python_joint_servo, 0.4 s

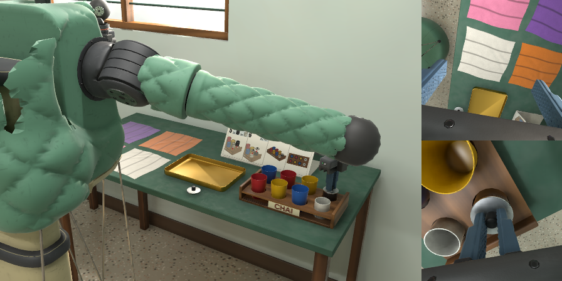R joints 46 72 -66 91 76 -72 -47, 693 -635 868, 0 0 -100, 91 -42 0, 15. L joints 89 66 -81 116 93 -97 -43, 680 359 1223, 0 0 -100, 100 -7 0, 110. Torso joints 822. Base. Camera -738 -871 1626, 82 42 -39, 46 -89 1
right.servo_j([0.798, 1.255, -1.144, 1.585, 1.333, -1.256, -0.820])
right.gripper.move(0.015)
left.servo_j([1.549, 1.147, -1.414, 2.030, 1.617, -1.689, -0.754])
left.gripper.move(0.110)
torso.move(0.822)
base.move(0.000, 0.000, 0.000)

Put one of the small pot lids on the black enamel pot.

right.servo_j([0.801, 1.259, -1.140, 1.592, 1.335, -1.262, -0.817])
right.gripper.move(0.010)
